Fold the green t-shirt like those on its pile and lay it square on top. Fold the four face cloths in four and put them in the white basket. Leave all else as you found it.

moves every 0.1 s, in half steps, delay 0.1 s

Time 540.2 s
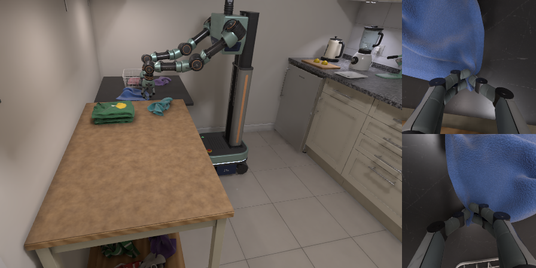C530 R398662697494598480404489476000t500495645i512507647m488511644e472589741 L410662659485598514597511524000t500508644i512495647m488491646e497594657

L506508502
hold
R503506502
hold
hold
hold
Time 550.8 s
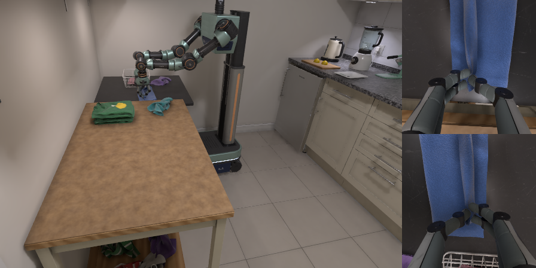C530 R391657694506599487406501466000t500495645i512507647m488510644e459593738 L404657653497599514596499527000t500507644i512495647m488491646e485592657

L498506499
Lt500477486m500520490
R502498501
hold
hold
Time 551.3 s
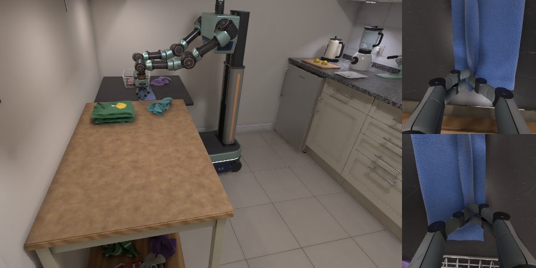C530 R389660694505599487406500466000t500495645i512507647m488510644e457591738 L403660653496599514596500527000t500507644i512495647m488492646e483590656

hold
R502498501499500502500t500525484 L501498498499500502500i500521489m500519490
R497498500499500504500t500516490i500484492m500493498 L497496498498500503500t500485491i500513492m500513493
R494498498499500504500t500499497i500500497m500502501 L494496498498500503500t500500498i500498498m500500498
R491496499498500506500t500487500i500510499m500508503 L492496497498500506500t500512501i500488500m500491500
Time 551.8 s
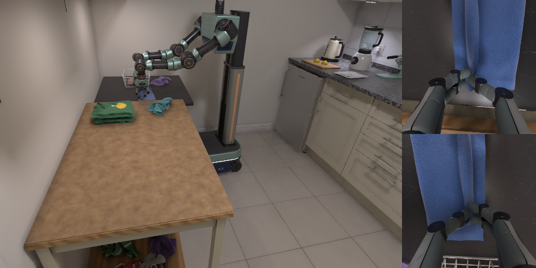C530 R389659694503599486406498466000t500495645i512507647m488510644e457591738 L402659652495599513596502527000t500507644i512494646m488491646e483590656

R491496499497500508500t500485501i500513500m500510503 L492496497497500508500t500514502i500486501m500489501
R493496500496500509500t500485502i500513501m500510503 L492494497497500508500t500514502i500486501m500489501
R492496497496500512500t500492501m500504501 L490494500497500510500t500507501i500493500m500495500
R492496497496500512500t500498500i500502500 L493496500497500515500t500502500i500498500
R494494495496500512500i500499500 L494496498496500512500t500499500i500501500
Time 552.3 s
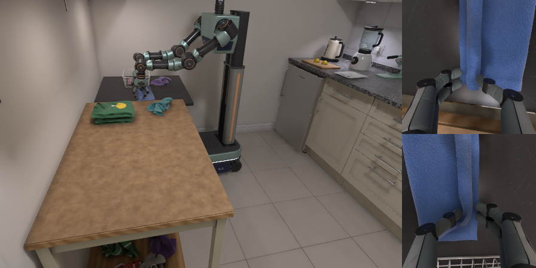C530 R385659693495599484406489466025t500478646i512521647m488520647e459593739 L398659651487599510596510527025t500522645i512480647m488480646e484592657

R492494497496500509500 L491494499497500510500
R492494497496500509500t500501500 L490494497497500510500
R491496499497500508500 L492496497497500508500t500499500
R494498498498500506500 L494496498498500506500
R494494498499500504500 L496494499499500504500
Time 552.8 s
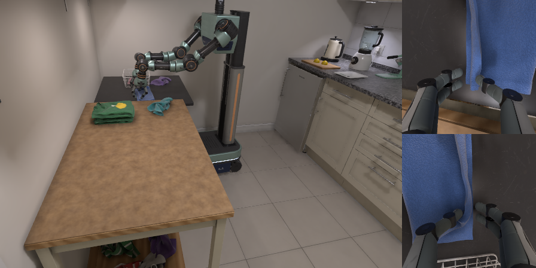C530 R382658692487597480408481467023t500479645i512519647m488520647e462596739 L395658650478597508594519527023t500520645i512481647m488481646e487595658

R497488498 L498488499
R497476498499500502500 L497478498
R498466499 L496466499
R500456500500500500500 L499456502
R503452502501500498500 L503450502
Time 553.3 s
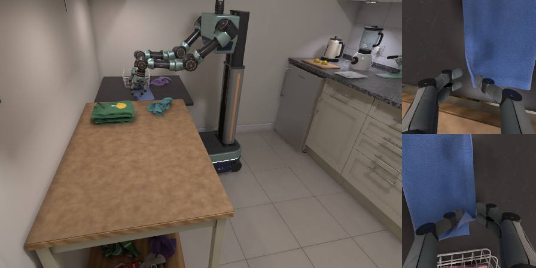C530 R381653691485597480408479467023t500480645i512519647m488520647e461595739 L394653650477597508594521527022t500520645i512481647m488481646e487595658

R508452503502500497500 L509452501500500497500
R515454503 L515456503501500496500
R518456506500500497500 L518456506502500497500
R518468506501500496500 L518466506
R514476505 L514476505500500497500
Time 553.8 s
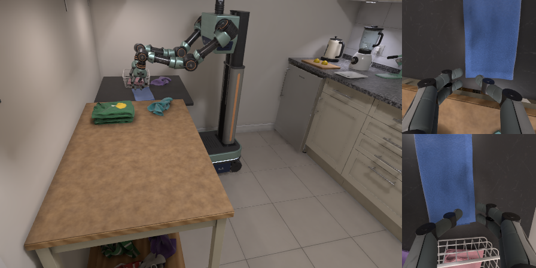C530 R383641692487597480407481467023t500480645i512519647m488520647e462596737 L397641651479597508595518527022t500520645i512481647m488481646e487595660

R508486503 L508488503
hold
hold
R504498505502492501500t500496500i500504500m500504500 L506500502
R504498508502484501500 L509504504501500498500
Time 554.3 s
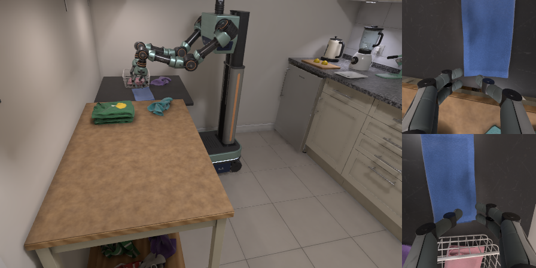C530 R385639693488597481408482466023t500480645i512519647m488520647e463596737 L398639651480598508595517527022t500520645i512481647m488481646e487595661

R505498514503474502500 L511508505
R504500515503468502500 L514512505501498498500
R504500515503464502500 L514514505502498497500
R505500516502462504500 L514514505
R505500514504464505500 L514512505501500498500
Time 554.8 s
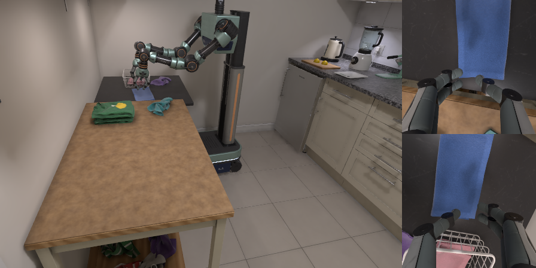C530 R385639696492598481421482441030t500476646i512523647m488524647e462596739 L401642652482598509595515528022t500520645i512481647m488481646e489597662

R505502514505466504500 L514512505502500497500
R506500512503466502500 L512514504502498497500
R507500510503464502500 L512516504
R508500506505464504500 L511516505502500497500
R508500503505464504500 L509514504502500497500
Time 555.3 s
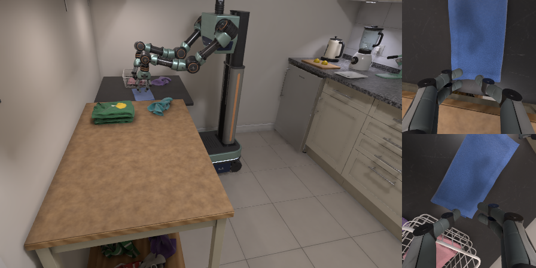C530 R386640699495598482446482418030t500476646i512523647m488524647e462597741 L404647654484598511595512529022t500520645i512481647m488481646e491599662

R508500503503464502500 L509516501502498497500
R508502503503466502500 L509518501502498497500
R509502501505466504500 L506516502
R509500501504464505500 L504516501501500498500
R509500501502464504500 L503518500
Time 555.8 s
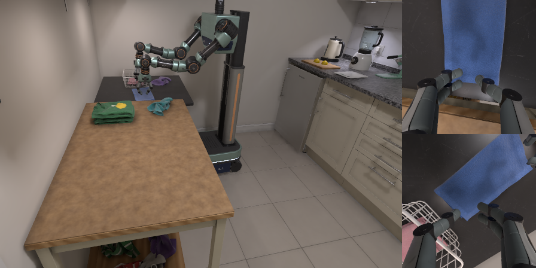C530 R388641700498599484477484404030t500476646i512523647m488524647e462597741 L405652654487598513595509530022t500520645i512481647m488481646e491599662

R508502503503464502500 L502518501501498498500
R508504503505464504500 L502518501
R509502501505464504500 L503516500
R509502501503464502500 L503516500
R506502502503466502500 L502516501
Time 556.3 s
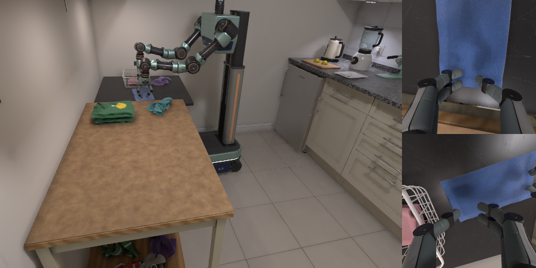C530 R390642700500599487512487402030t500476646i512523647m488524647e462597740 L405657654488598513595507531022t500520645i512481647m488481646e491599661

R506502502503474502500 L502512501
R504500501503482502500 L502508501
R504498501502490501500
L503500500
hold
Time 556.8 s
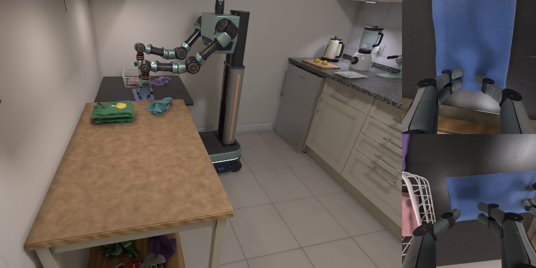C530 R391642701500599489530490405030t500476646i512523647m488524647e463597739 L405660654488598513595507531022t500520645i512481647m488481646e491599660

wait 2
L502500501
hold
L502500501
L502502501m500500501
hold
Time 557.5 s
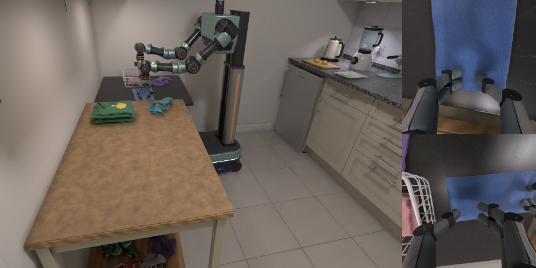C530 R391642701500599489530490405030t500476646i512523647m488524647e463597739 L405661654488598513595507531022t500520645i512481647m488481646e491599660

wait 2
L503500500
L504502495
L505502489
L507502483
L509504481
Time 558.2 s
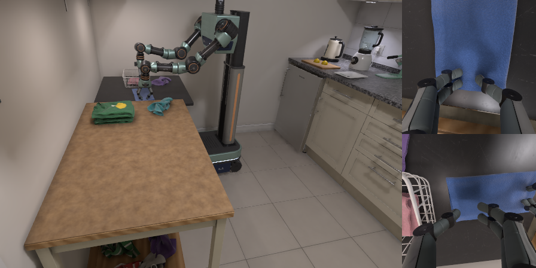C530 R391642701500599489530490405030t500476646i512523647m488524647e463597739 L405661653488598513595508531022t500520645i512481647m488481647e491599659

L510504480
L511504478t500501501
L511504478
L510506480
L510506483
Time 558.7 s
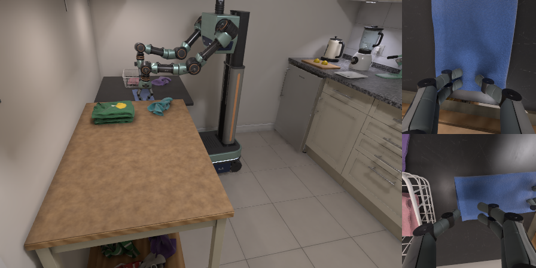C530 R391642701500599489530490405030t500476646i512523647m488524647e463597739 L407661648488598513595508531022t500519645i512481647m488481647e492600656

L509506487
hold
Lt500502501m500499500
hold
Lt500503501
L504498498t500503500
L504482498
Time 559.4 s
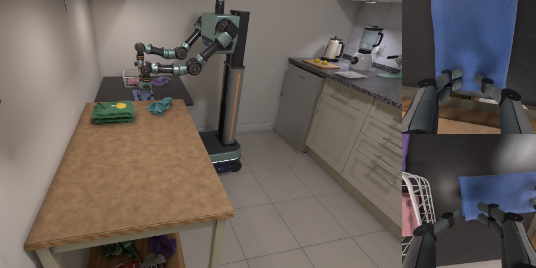C530 R391642701500599489530490405030t500476646i512523647m488524647e463597739 L408661646488598513595508531021t500519646i512481647m488481646e493601655

L505460496
L505440496
L510428493t500499500
L518426486t500498500m500501500
L525432479
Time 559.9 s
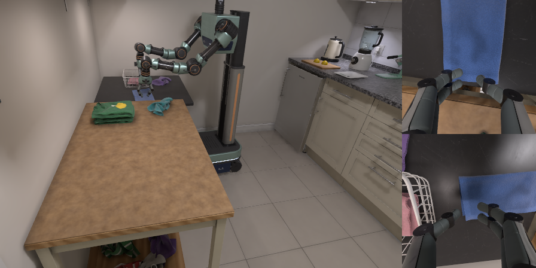C530 R391642701500599489530490405030t500476646i512523647m488524647e463597739 L409649645488598513595508531024t500522646i512481647m488481647e493601655

L532440474
L541446468499502502500
L550454465501502506500
L556464464503502510500
L558472461503502510500
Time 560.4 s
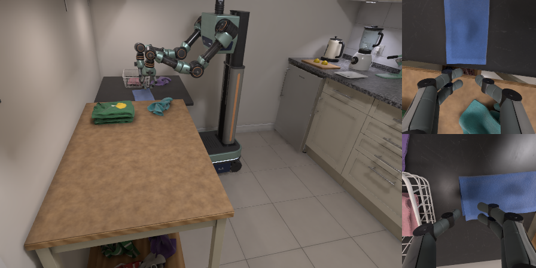C530 R391643701500599489530490405030t500476646i512523647m488524647e463597739 L418634637485598513595510530022t500520646i512481647m488481647e498605651

L561476460501500508500
L563480462502500507500
L563486462502502507500
L563490462502502507500
L556492467502500507500
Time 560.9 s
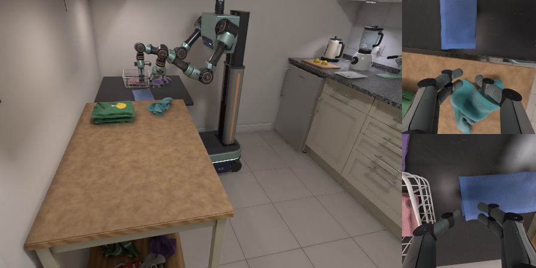C530 R391642701500599489530490405030t500476646i512523647m488524647e463597739 L434628626477596515594517529022t500520646i512481647m488481647e514611637

L545494476
L528496488500500503500
R500500503 L512498497
hold
hold
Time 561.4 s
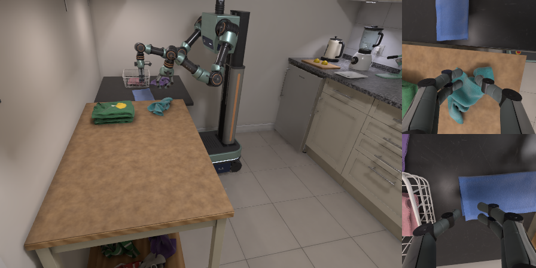C530 R391643700500599489530490405030t500476646i512523647m488524647e462597739 L444627620473595516593521529022t500520646i512481647m488481647e527612626

hold
hold
hold
R501498506 B500500501
R499498512 B500501503
R497498518499502502500 B499502506
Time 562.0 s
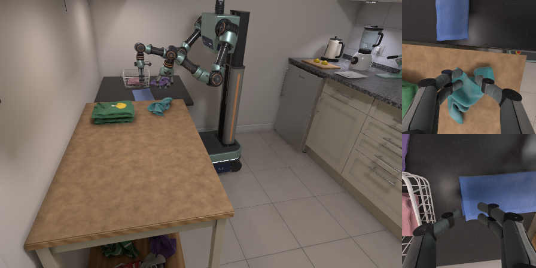C530 R391643701500599489530490405030t500476646i512523647m488524647e462597739 L444627620474595516593521530022t500520646i512481647m488481647e527612626

R496498522499504502500 B498502508
R496498526500504500500 B498503510
R492496534500504500500 B498504513
R490498540500506500500 B498504515
R489498542500508500500 B497504516
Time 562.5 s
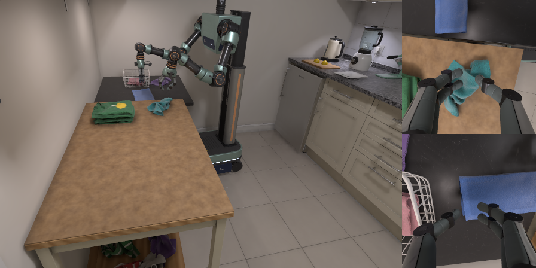C530 R391643701500599489531490405030t500476646i512523647m488524647e462599739 L450627615473595515592521533022t500520646i512481647m488481647e531612624

R487498548500508500500 B497504518
R489498552500506500500 B497505519
R487498555500508500500 B497506521
R485498554500508500500 B496506521
R486498557500508500500 B496506522
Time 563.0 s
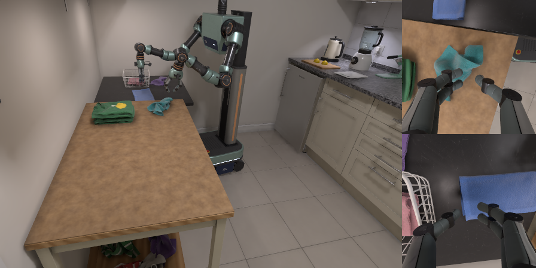C530 R390643701500599489531489405030t500476646i512523647m488524647e461601740 L460627606472595513589521540022t500520646i512481647m488481647e541612621

R486498559500510500500 B496506523
R486498564500510500500 B496506524
R485498561500510500500 B496506523
R485498558500508500500 B496506523
R485500558500508500500 B496506523
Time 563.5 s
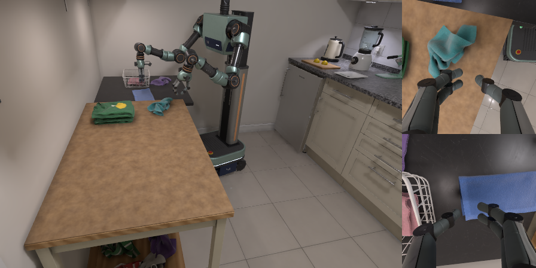C530 R391642700500599489530489405030t500476646i512523647m488524647e460603742 L474627597471595511585521548022t500520646i512481647m488481647e553612619

R487498555500508500500 B497505521
R485496554500508500500 B497505520
R486498549500508500500 B497505519
R487500548500508500500 B497505519
R491498543500506500500 B497505517
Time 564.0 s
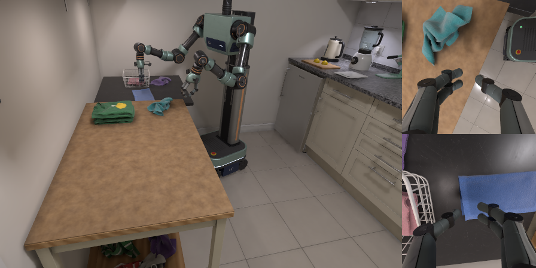C530 R390643700500599489531490405030t500476646i512523647m488524647e458604744 L487627589470595508581521554022t500520646i512481647m488481647e564612618

R491496536500506500500 B497504514
R492498531 B498503512
R494500528500504500500 B498502511
R496500522 B499502508
R497498515500502500500 B499502506
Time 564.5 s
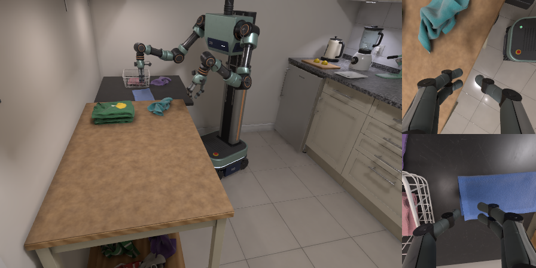C530 R391643700500599489531490406030t500476646i512523647m488524647e457603746 L495627585470595507578521558022t500520646i512481647m488481647e571612617

R499496509
hold
hold
R500508503
R500518503
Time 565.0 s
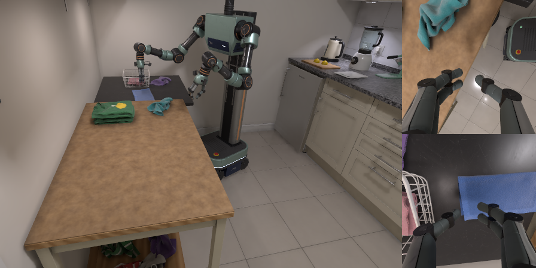C530 R391643700500599489531490406030t500476646i512523647m488524647e457603746 L497627584470595507578521559022t500520646i512481647m488481647e573612617

R502528501501500498500
R502536501
R500542503501500498500
R502542504
R502542504
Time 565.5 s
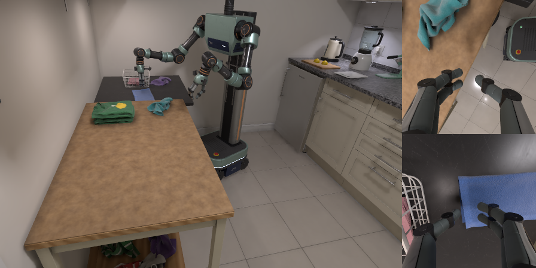C530 R390653700502600490531490405030t500476646i512523647m488524647e458604746 L497627584470595507578521559022t500520646i512481647m488481647e573612617

R500538503501500498500
R502530501
R502520501
R503510502
hold
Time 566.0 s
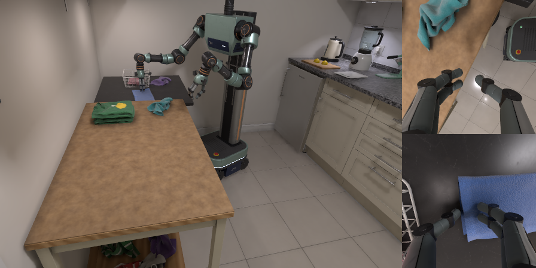C530 R390661701503600491531490405031t500476646i512523647m488524647e459605744 L497627584470595507578521559022t500520646i512481647m488481647e573612617

R502498501
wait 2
Rm500500499
R502500501
R502502501
R502502501
R502502501m500499500
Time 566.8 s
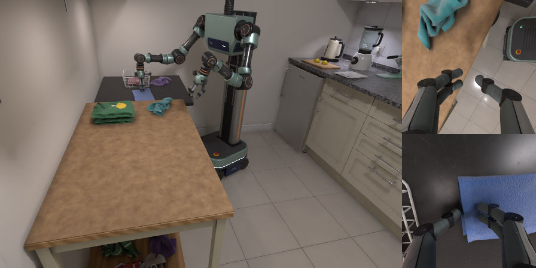C530 R390662701503600491531490405031t500476645i512523647m488524646e459605744 L497627584470595507578521559022t500520646i512481647m488481647e573612617

R502502501
R502504501i500501500
hold
Ri500501500m500499501
R502504501
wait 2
R502504501498500499500t500505500i500496500m500495500
hold
R500506503498500499500m500495500
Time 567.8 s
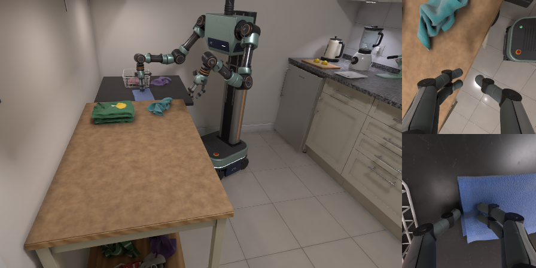C530 R390662700503599490531489406029t500476645i512523646m488523647e459605744 L497627584470595507578521559022t500520646i512481647m488481647e572612617

R502504504497500498500t500505500i500496500m500494500
R502504504497500498500t500505500i500496500
R502506504497500498500t500505500m500494500
Rt500505500i500496500m500494499
R502506504498500499500t500505500i500496500m500494499
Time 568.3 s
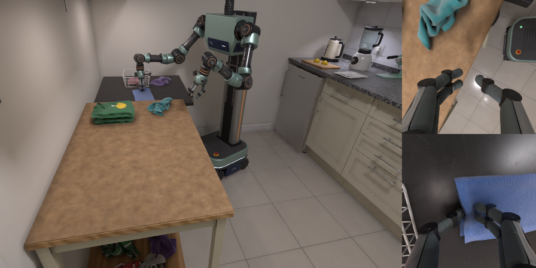C530 R390662700505599487531486406016t500484645i512518646m488518647e458604745 L497627584470595507578521559022t500520646i512481647m488481647e572612617

R502506504497500498500t500505500m500494499
Rt500505500i500496500m500495500
Rt500505500i500496500m500495500
Rt500505500m500498500
Rt500505500i500495500m500500499
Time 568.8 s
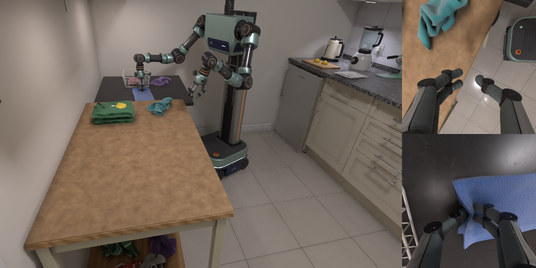C530 R390662700506599484531483406007t500490646i512515646m488514647e458604746 L497627584470595507578521559022t500520646i512481647m488481647e572612617

Rt500506499
Rt500507499i500495500
Rt500506497i500495498m500496499
Rt500516492i500487495m500487496
R502502501502500501500t500525484i500479490m500479492
R503492500503500502500t500527482i500477489m500477490
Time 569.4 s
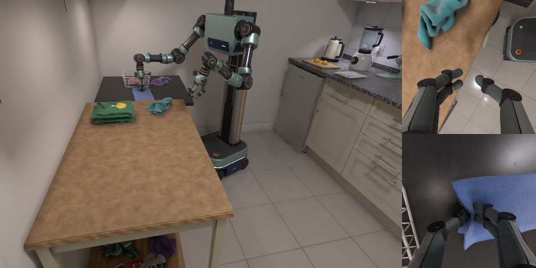C530 R390662700506599484531483406002t500494646i512514647m488514646e458604746 L497627584470595507578521559022t500520646i512481647m488481647e572612617

R505478496505500504500t500526483
R507464490505500506500
R507456483507500508500
R510456480507500508500
R509458477507500508500m500480491
